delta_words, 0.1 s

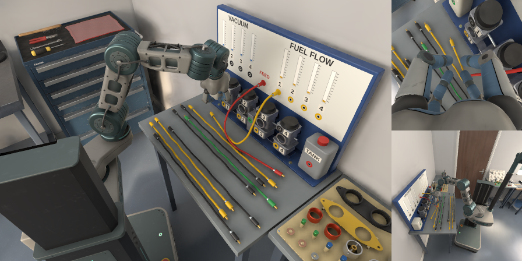R 39 612 831, 3 90 44, 72 29 -63, 29, tips 0 -24 157, 23 0 157, 0 24 157, -24 0 157. Base. Camera 800, -5 70 72, 100 7 0

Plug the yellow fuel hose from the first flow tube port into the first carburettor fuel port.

R left 3 down 47 away 13 tipaway 6 ccw 12 tipleft 4 open 1i500500500m500500500r500500500 B500500500
